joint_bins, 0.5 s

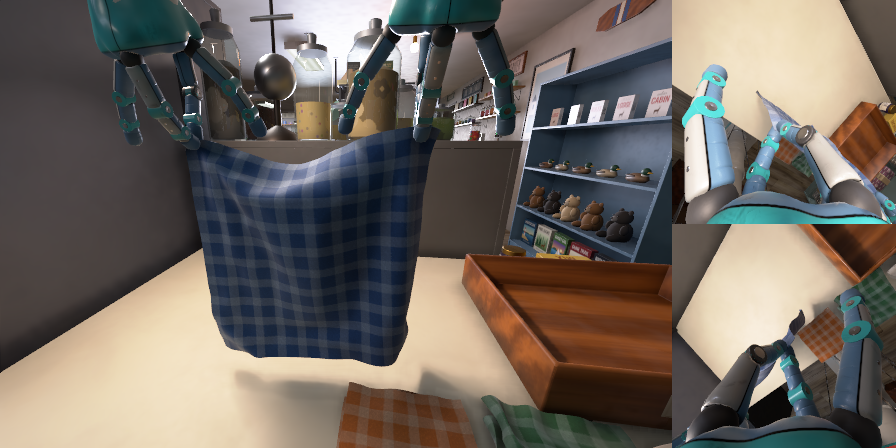R joints 138 32 -116 100 -63 53 80, 457 -29 333, 37 1 -93, -93 1 -37, 0, tips 0 -4 124, 76 0 122, 0 3 126, -76 0 122. L joints 147 58 -140 119 -66 40 64, 452 216 327, 37 -5 -93, 93 3 37, 0, tips 0 -1 123, 76 0 122, 0 -9 126, -75 0 122. Torso joints 528. Base. Head 9 17. Camera 168 14 317, 94 14 -30, 15 -99 0

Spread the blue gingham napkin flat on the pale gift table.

127 128 127 130 126 125 128 0 128 128 128 128 128 128 128 128 128 128 128 128 127 126 131 126 126 133 130 0 128 128 128 128 128 128 128 128 128 128 128 128 128 128 128 128 128 128
